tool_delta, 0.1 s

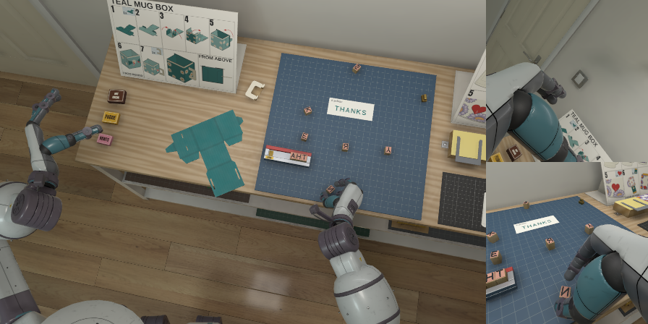R 169 1427 290, -31 86 41, 80 0 60, 18, tips 21 31 153, 23 85 154, 9 55 92. L -491 1024 409, 59 30 75, 78 5 -62, 119, tips 21 13 152, 30 -130 154, 6 -130 154. Base. Camera 1483, -7 96 26, 100 8 0

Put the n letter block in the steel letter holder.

R495504511500500500499t500500500i500501500m500500500 L500500501 B500500500
